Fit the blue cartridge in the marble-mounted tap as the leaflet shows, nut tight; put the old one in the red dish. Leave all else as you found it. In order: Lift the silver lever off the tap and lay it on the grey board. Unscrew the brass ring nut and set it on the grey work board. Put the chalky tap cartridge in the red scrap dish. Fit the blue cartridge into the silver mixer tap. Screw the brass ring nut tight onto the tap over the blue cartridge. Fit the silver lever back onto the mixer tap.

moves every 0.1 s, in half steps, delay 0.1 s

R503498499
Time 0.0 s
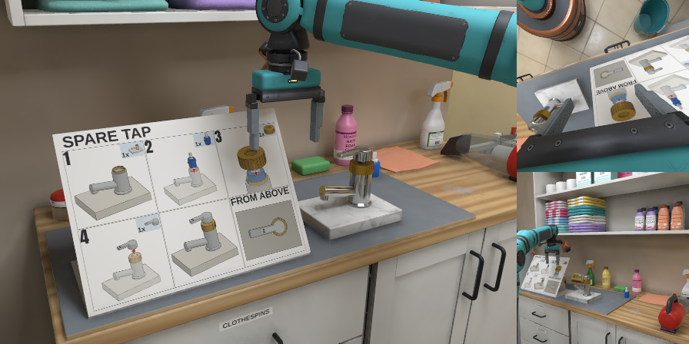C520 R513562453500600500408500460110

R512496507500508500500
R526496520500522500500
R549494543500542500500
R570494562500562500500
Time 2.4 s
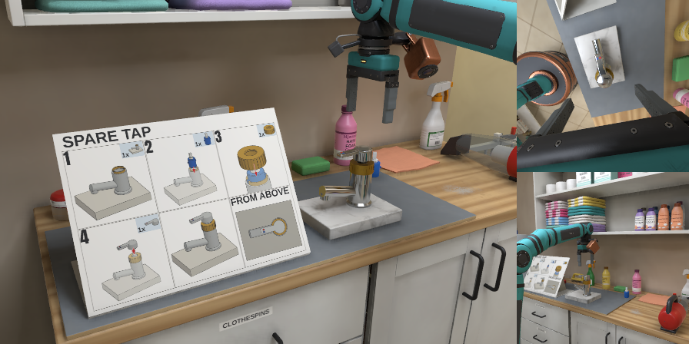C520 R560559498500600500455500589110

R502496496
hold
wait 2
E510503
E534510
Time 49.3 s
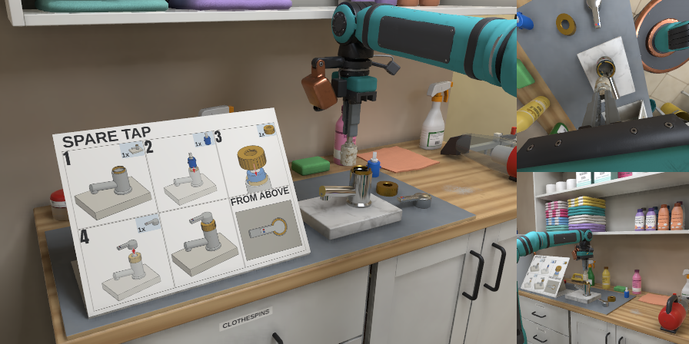C520 R547572501501600500528500404009

R392570535501534502500
R383560533
R372540525500502502500
R366528515500488500500
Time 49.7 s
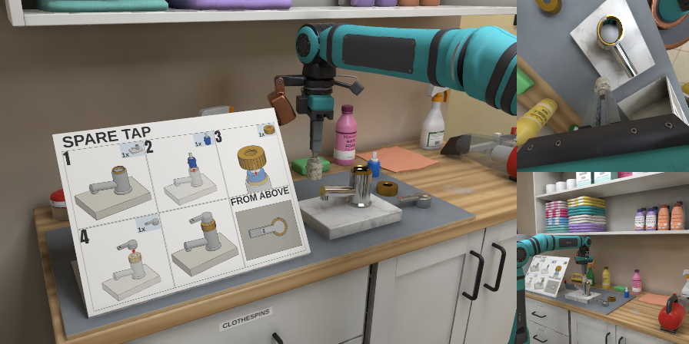C520 R528583507500600500509500400009

R363518501500480500500
R362512490500474502500
R362508478500472502500
R363506469500472502500
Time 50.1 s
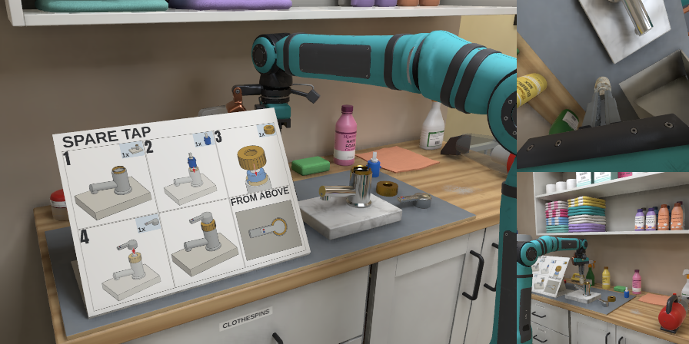C520 R504587507500600500520500402009

R365506461500472502500
R366506458499472502500
R368504454499470502500
R368504455499470502500
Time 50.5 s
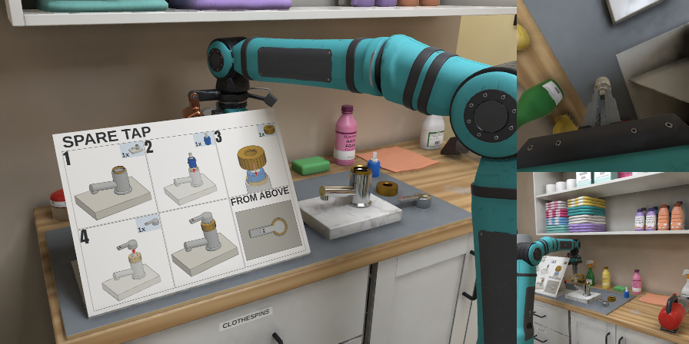C520 R481588501500600500536500407009

R370504453499472502500
R370504453499472502500
R369504453500472500500
R371504453500472500500
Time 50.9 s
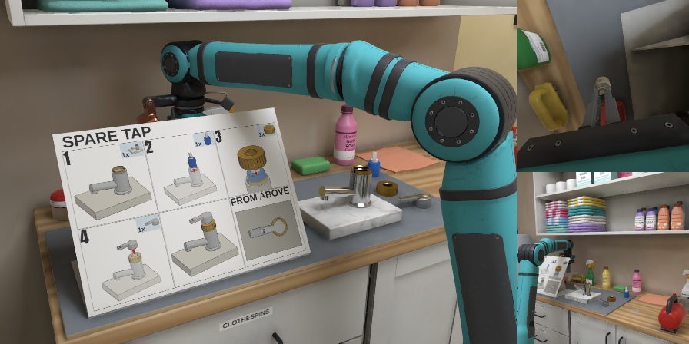C520 R458590493500600500551500414009

R373504454500472500500
R379506457499474502500
R400504464500478503500
R427502472500484503500
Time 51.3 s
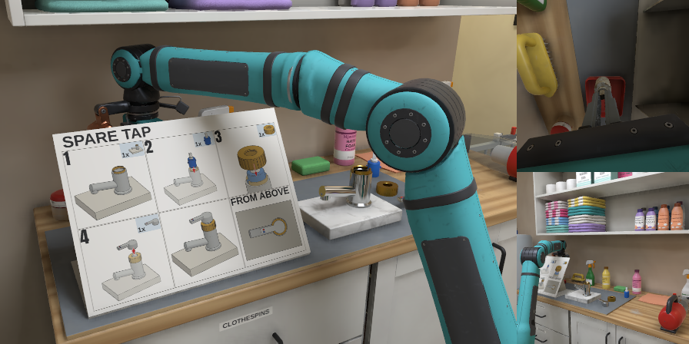C520 R436591486501600500564500423009

R461498485
hold
R497496497
hold
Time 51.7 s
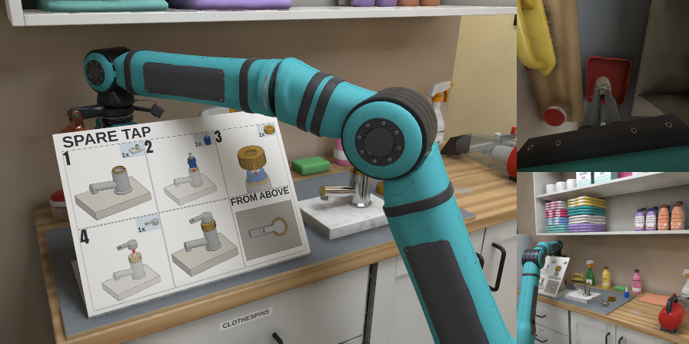C520 R429591483500600500568500427009

hold
R496508496
R488520495
R488534495
R493540496
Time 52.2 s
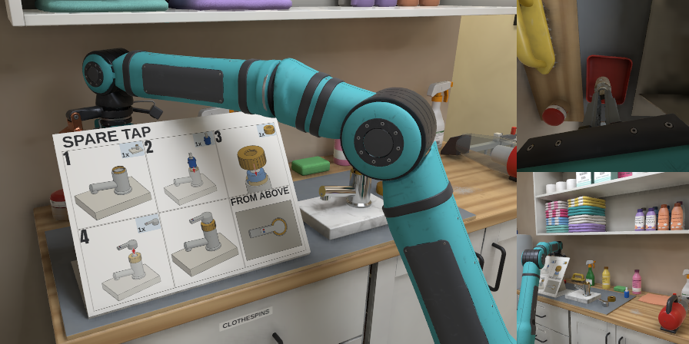C520 R427594483500600500568500427009

R500538497
R503530497
R504518498
hold
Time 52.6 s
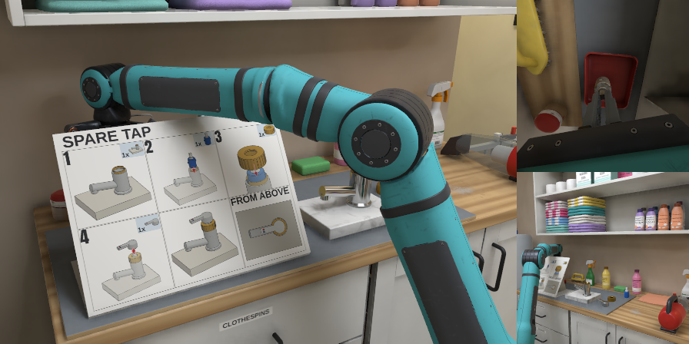C520 R427600482500600500568500427009

hold
R503500500500500500519
hold
hold
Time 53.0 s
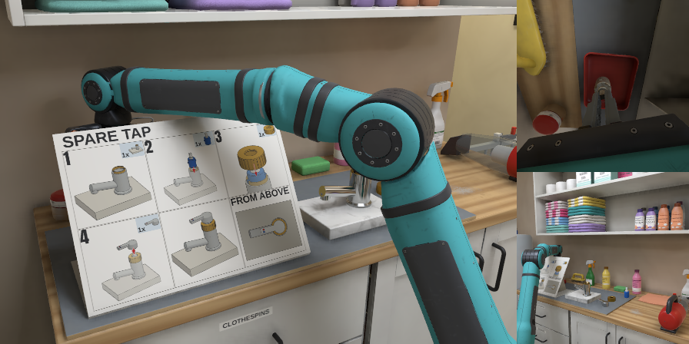C520 R427601482500600500568500427025

hold
R503494500500500500508
R507482501
R516472506500498500500
